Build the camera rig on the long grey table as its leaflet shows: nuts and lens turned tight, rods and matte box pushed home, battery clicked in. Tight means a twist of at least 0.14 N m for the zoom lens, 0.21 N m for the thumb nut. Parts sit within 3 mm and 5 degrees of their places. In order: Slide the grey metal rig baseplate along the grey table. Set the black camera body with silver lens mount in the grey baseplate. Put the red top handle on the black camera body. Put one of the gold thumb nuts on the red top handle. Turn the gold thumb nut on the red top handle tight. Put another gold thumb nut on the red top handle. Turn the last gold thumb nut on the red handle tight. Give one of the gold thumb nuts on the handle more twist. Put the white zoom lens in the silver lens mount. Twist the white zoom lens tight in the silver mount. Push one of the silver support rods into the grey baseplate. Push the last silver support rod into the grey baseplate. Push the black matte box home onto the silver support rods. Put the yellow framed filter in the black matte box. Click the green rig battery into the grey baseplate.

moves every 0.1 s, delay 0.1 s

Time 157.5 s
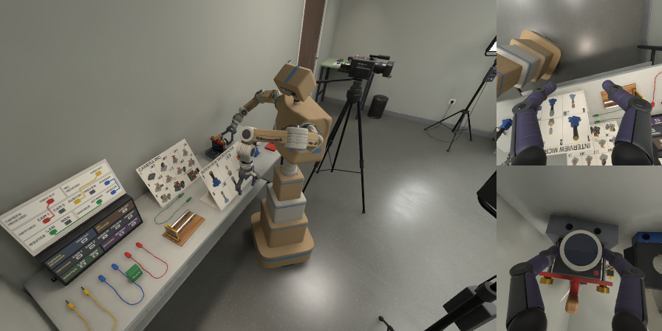C538 R455775673443567452577521439062t500461646i500539646e538690714 L504709465500600500430500429074t500545646i500455647e557631459

R503499499510500513500t500506500i500494500
R502499500506500508500t500512500i500488500
Rt500512500i500488500
Rt500504499i500494499
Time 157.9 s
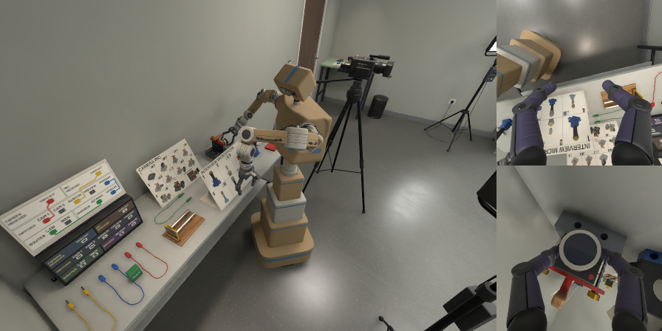C538 R455775673433563460571541443050t500467646i500534647e540690715 L505709465500600500430500429074t500545646i500455647e557631459

R501499499t500515495i500475493
Rt500528489i500457482
Rt500535485i500451476
Rt500534486
Rt500535485i500450475
hold
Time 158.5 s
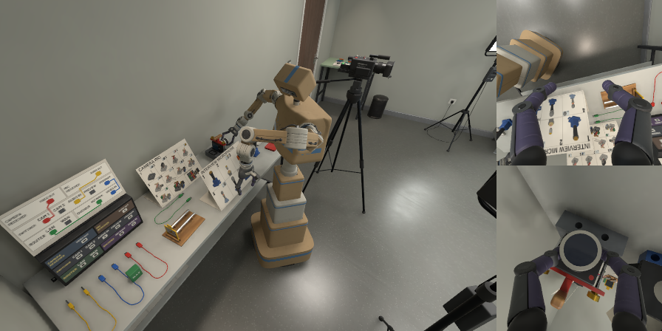C538 R455775673433562460571541443046t500470645i500532646e540690715 L504709465500600500430500429074t500545646i500455647e558631458

hold
R501498500496500495500
R501498500491500490500
R500499500486500483500
R500499501483500478500
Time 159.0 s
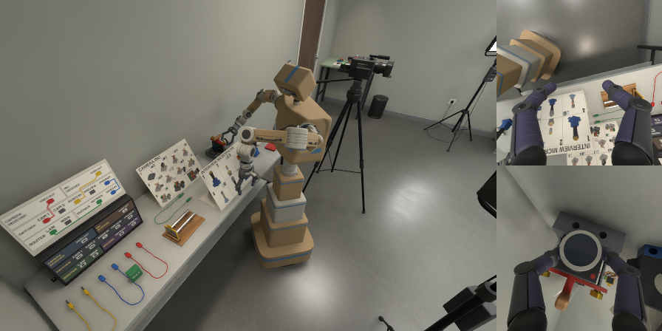C538 R455775673441566453576525440046t500470645i500532646e538690714 L505709465500600500430500429074t500545646i500455647e558631458

R500499501482500476500
R500500501482500476500
R501499501485500480500
R501499500489500485500
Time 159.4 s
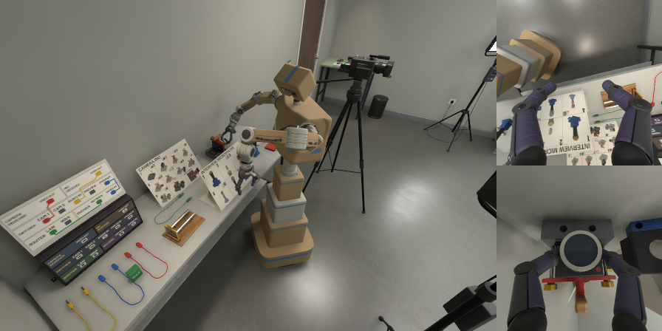C538 R455775673463567436577484439046t500470645i500532646e528694708 L504710465500600500430500429074t500545646i500455647e558631458

R502499500494501492500
R502498500
hold
hold
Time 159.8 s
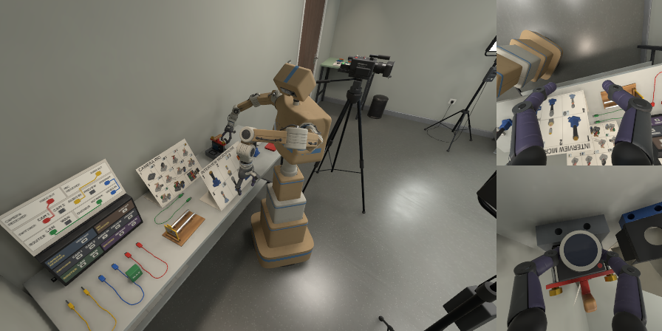C538 R455775673467566432576475439046t500470645i500532646e525695706 L504709465500600500430500429074t500545646i500455647e558631458

R502499500499500498500
R502499500497500496500
R502499499496500495500
R502499499496500494500
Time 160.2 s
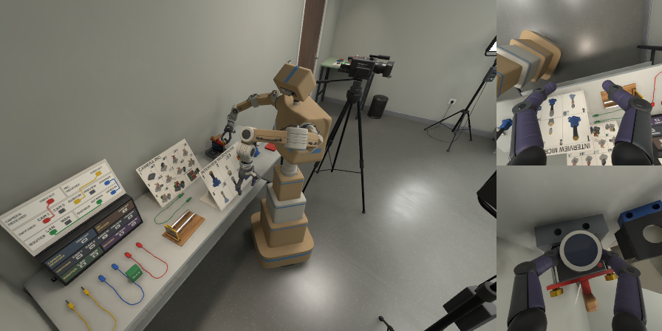C538 R455775673470565430575470441046t500470645i500532646e521695703 L504709465500600500430500429074t500545646i500455647e558631458

R502499499496500494500
R502499500496500495500
R502498500498500497500
hold
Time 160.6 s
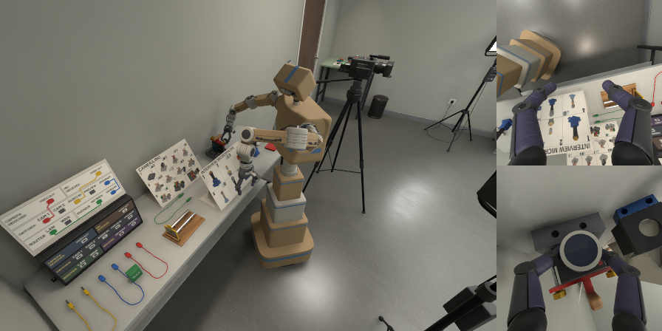C538 R455775673474563427573463443046t500470645i500532646e516696697 L504709465500600500430500429074t500545646i500455647e558631458

hold
R503499499498501498500
R502498499497501497500
R502498499498500497500
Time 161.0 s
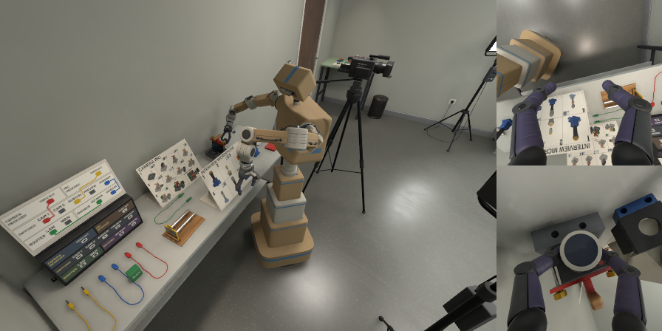C538 R455775673475562426572461443046t500470645i500533646e514697696 L505709465500600500430500429074t500545646i500455647e558631458

hold
R503498499
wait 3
Rt500518495i500471491
Rt500499500i500499500
Rt500498500i500502500
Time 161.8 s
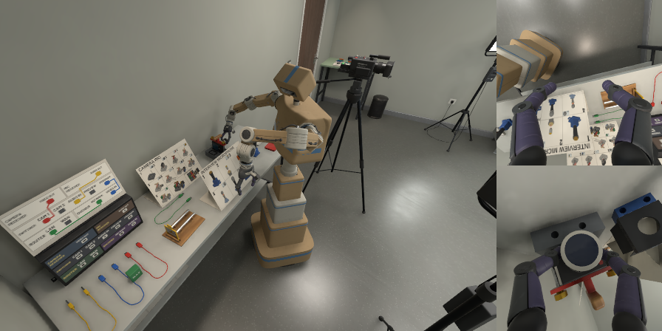C538 R455775673476562426572460443048t500470645i500534647e514697695 L504709465500600500430500429074t500545646i500455647e558631458

Rt500496500i500504500
Rt500492500i500507500
Rt500491501
Ri500503500
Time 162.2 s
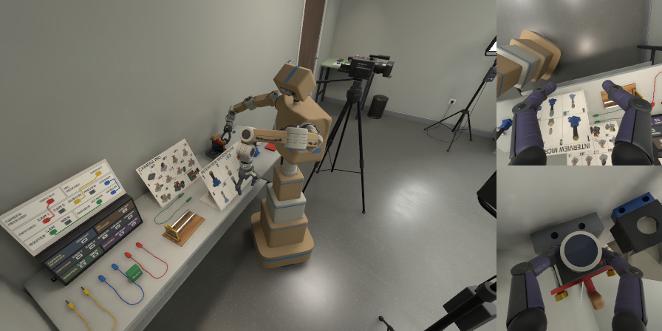C538 R455775673476562425571459443062t500462645i500540647e514697695 L504709465500600500430500429074t500545646i500455647e558631458

Rt500497501
R502496501
R503493505
R506487511
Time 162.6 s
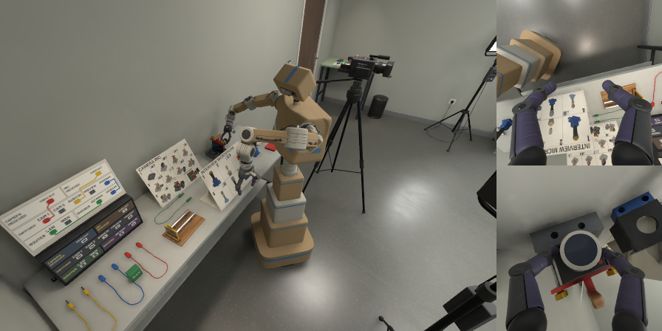C538 R455775674476562425571459443065t500459646i500541647e514696695 L504709465500600500430500429074t500545646i500455647e558631458

R509481518501500500500
R513475517504500500500t500512500i500488500
R518470508509498499500
R521467493513496499500t500512500i500488500
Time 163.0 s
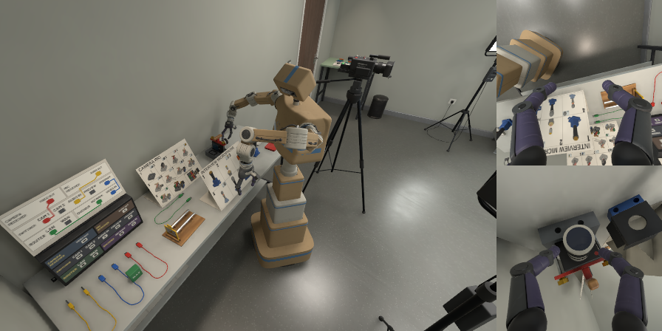C538 R459766680477567429571462441050t500467646i500533647e521688706 L504709465500600500430500429074t500545646i500455647e558631458

R522469477515495499500t500511500i500488500
R519472464516495499500t500510497i500486496
R514475452517495498500t500505500i500494500
R508480444518494497500t500510497i500486496
